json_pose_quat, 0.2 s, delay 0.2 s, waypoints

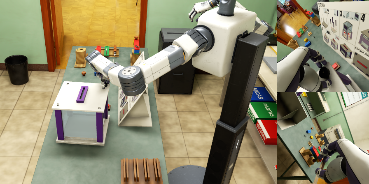R 428 -380 424, 42 -10 -90, 52 84 15, 22, tips 15 28 124, 24 65 125, 6 66 125, -10 41 66, -21 39 59. L 471 374 239, 0 0 -100, -49 87 0, 39, tips 15 -20 124, 24 -74 125, 6 -74 125, -10 -40 66, -22 -39 60. Base. Camera -586 1364 1134, 54 -64 -54, -75 -66 5
{"right": {"position": [0.428, -0.380, 0.424], "rotation": [0.223, 0.282, 0.933, 0.013], "gripper": 0.022, "thumb": [0.015, 0.028, 0.124], "index": [0.024, 0.065, 0.125], "middle": [0.006, 0.066, 0.125], "ring": [-0.010, 0.041, 0.066], "little": [-0.021, 0.039, 0.059]}, "left": {"position": [0.471, 0.374, 0.239], "rotation": [0.002, 0.252, -0.968, 0.000], "gripper": 0.039, "thumb": [0.015, -0.020, 0.124], "index": [0.024, -0.074, 0.125], "middle": [0.006, -0.074, 0.125], "ring": [-0.010, -0.040, 0.066], "little": [-0.022, -0.039, 0.060]}, "base": [0.000, 0.000, 0.000]}

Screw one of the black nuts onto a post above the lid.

{"right": {"position": [0.429, -0.380, 0.424], "rotation": [0.222, 0.279, 0.934, 0.018], "gripper": 0.023, "thumb": [0.015, 0.027, 0.125], "ring": [-0.010, 0.041, 0.065]}, "left": {"position": [0.472, 0.374, 0.239], "rotation": [0.002, 0.258, -0.966, 0.000], "gripper": 0.033, "thumb": [0.015, -0.025, 0.124], "index": [0.024, -0.069, 0.125], "middle": [0.006, -0.069, 0.125], "little": [-0.021, -0.039, 0.060]}}
